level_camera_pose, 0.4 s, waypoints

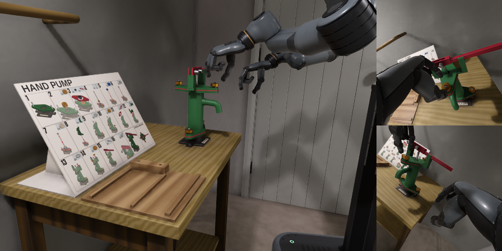R 251 150 1169, -27 95 -16, -96 -25 14, 24, tips 17 19 123, 26 74 125, 6 44 75, -13 40 66. L 98 82 979, -20 96 21, 98 20 2, 21, tips 17 -20 124, 26 -72 125, 6 -44 75, -13 -41 66. Base. Camera 326, 0 26 97, 100 -1 0
R563538542473595484404475514024t500500500i500500500m500500500r500500500 L524521495480596521598520502021t500500500i500500500m500500500r500500500 B500500500

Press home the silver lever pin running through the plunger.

Rt501500500m500499500r500501499 L524520495476595520597524500016t500496500i500504500m500500499r500500499
